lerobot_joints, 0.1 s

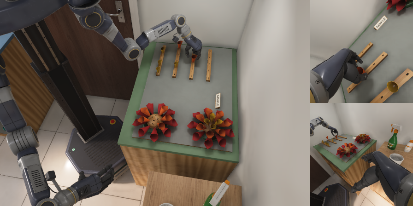R joints 17 44 -11 45 65 -104 -47, 500 -122 174, -55 42 -72, 52 85 10, 96, tips 15 -12 123, 21 106 124, 4 106 125, -13 107 122, -28 104 102. L joints 78 33 3 63 28 -76 -58, 267 675 92, -2 -2 -100, -91 -41 3, 22, tips 15 -21 124, 15 -73 125, 6 -43 74, -10 -40 66, -22 -40 59. Torso joints 697. Base. Camera 899 -103 1066, -45 34 -83, 65 76 -5
{"right_j1.pos": 16.6, "right_j2.pos": 44.2, "right_j3.pos": -11.2, "right_j4.pos": 45.1, "right_j5.pos": 65.4, "right_j6.pos": -104.1, "right_j7.pos": -46.7, "right_grip.pos": 100, "right_thumb_x.pos": 14.9, "right_thumb_y.pos": -12.0, "right_thumb_z.pos": 123.1, "right_index_x.pos": 21.1, "right_index_y.pos": 105.6, "right_index_z.pos": 124.2, "right_middle_x.pos": 4.0, "right_middle_y.pos": 106.3, "right_middle_z.pos": 125.3, "right_ring_x.pos": -12.5, "right_ring_y.pos": 106.7, "right_ring_z.pos": 121.6, "right_little_x.pos": -28.2, "right_little_y.pos": 104.3, "right_little_z.pos": 102.2, "left_j1.pos": 77.9, "left_j2.pos": 32.8, "left_j3.pos": 2.8, "left_j4.pos": 62.9, "left_j5.pos": 28.3, "left_j6.pos": -76.4, "left_j7.pos": -57.9, "left_grip.pos": 23, "left_thumb_x.pos": 14.8, "left_thumb_y.pos": -20.8, "left_thumb_z.pos": 124.0, "left_index_x.pos": 15.3, "left_index_y.pos": -72.7, "left_index_z.pos": 125.4, "left_middle_x.pos": 6.4, "left_middle_y.pos": -43.4, "left_middle_z.pos": 73.7, "left_ring_x.pos": -9.7, "left_ring_y.pos": -40.2, "left_ring_z.pos": 65.8, "left_little_x.pos": -21.8, "left_little_y.pos": -39.5, "left_little_z.pos": 59.1, "t1.pos": 697.5, "forward.pos": 0.0, "left.pos": 0.0, "turn_left.pos": 0.0}

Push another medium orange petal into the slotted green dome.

{"right_j1.pos": 16.5, "right_j2.pos": 44.2, "right_j3.pos": -11.2, "right_j4.pos": 45.1, "right_j5.pos": 65.4, "right_j6.pos": -104.1, "right_j7.pos": -46.7, "right_grip.pos": 100, "right_thumb_x.pos": 14.9, "right_thumb_y.pos": -12.0, "right_thumb_z.pos": 123.1, "right_index_x.pos": 21.1, "right_index_y.pos": 105.6, "right_index_z.pos": 124.3, "right_middle_x.pos": 3.9, "right_middle_y.pos": 106.3, "right_middle_z.pos": 125.3, "right_ring_x.pos": -12.6, "right_ring_y.pos": 106.7, "right_ring_z.pos": 121.6, "right_little_x.pos": -28.2, "right_little_y.pos": 104.3, "right_little_z.pos": 102.2, "left_j1.pos": 78.7, "left_j2.pos": 34.6, "left_j3.pos": 3.1, "left_j4.pos": 58.8, "left_j5.pos": 28.5, "left_j6.pos": -74.8, "left_j7.pos": -60.0, "left_grip.pos": 23, "left_thumb_x.pos": 14.9, "left_thumb_y.pos": -20.4, "left_thumb_z.pos": 124.0, "left_index_x.pos": 15.3, "left_index_y.pos": -72.6, "left_index_z.pos": 125.3, "left_middle_x.pos": 6.4, "left_middle_y.pos": -43.4, "left_middle_z.pos": 73.2, "left_ring_x.pos": -9.7, "left_ring_y.pos": -40.7, "left_ring_z.pos": 65.7, "left_little_x.pos": -21.3, "left_little_y.pos": -39.5, "left_little_z.pos": 58.5, "t1.pos": 697.4, "forward.pos": 0.0, "left.pos": 0.0, "turn_left.pos": 0.0}
